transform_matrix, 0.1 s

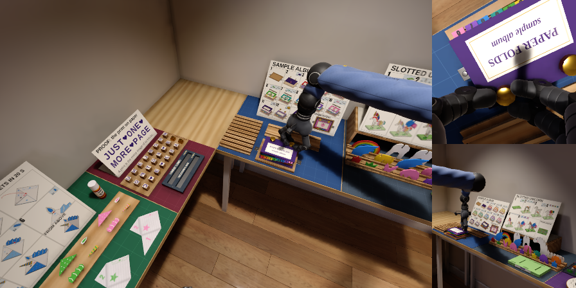R 813 -299 837, 0 -1 -100, 76 65 -1, 15, tips 0 -21 158, 15 17 160, -15 16 161. Base. Camera 136 0 1587, 66 6 -75, 9 -100 0
matrix: -0.655 0.756 -0.004 0.813 0.756 0.655 -0.010 -0.299 -0.005 -0.010 -1.000 0.837; gripper: 0.015; thumb: 0.000 -0.021 0.158; index: 0.015 0.017 0.160; middle: -0.015 0.016 0.161
base: 0.000 0.000 0.000

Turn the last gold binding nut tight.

matrix: -0.308 0.951 0.000 0.812 0.951 0.308 -0.007 -0.298 -0.006 -0.002 -1.000 0.837; gripper: 0.000; thumb: 0.000 -0.017 0.156; index: 0.015 0.012 0.157; middle: -0.015 0.011 0.158
